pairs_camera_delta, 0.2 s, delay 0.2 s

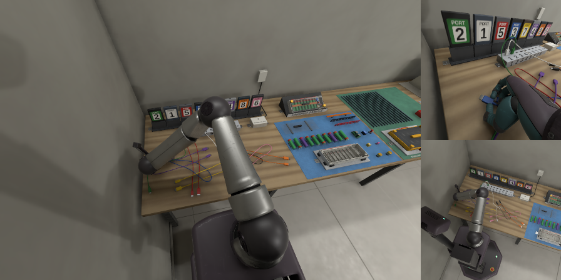R -259 83 902, -36 31 88, 63 -62 47, 4, tips 18 33 107, 18 60 107, 6 45 63, -10 42 56, -22 42 51. Base. Camera 762, 0 -61 -79

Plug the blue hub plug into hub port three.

position x=+3 y=-3 z=-6 rotation rx=-0.6 ry=+0.7 rz=+0.7 grip=-4 thumb thumb_x=+2 thumb_y=+22 thumb_z=-15 index index_x=+5 index_y=-20 index_z=-12 middle middle_x=+0 middle_y=+0 middle_z=+0 ring ring_x=+0 ring_y=-1 ring_z=+0 little little_x=+0 little_y=+0 little_z=+0 | base forward=+0 left=+0 turn_left=+0.0
